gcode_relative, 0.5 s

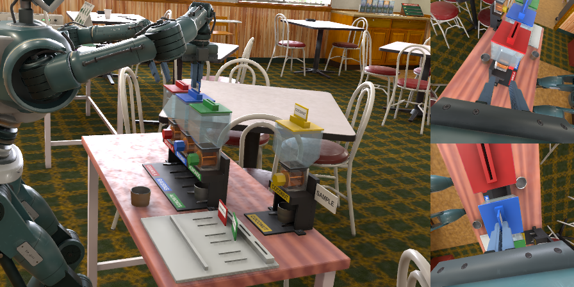R 504 -83 329, 0 0 -100, 100 1 0, 3. L 485 186 287, 13 -70 -71, -98 -18 0, 31. Base. Camera -74 -1553 667, 39 87 -31, 92 -38 8

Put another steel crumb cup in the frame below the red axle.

T1 G91 G1 X0.0 Y0.0 Z0.0 A0.0 B0.0 C0.0 S14.0
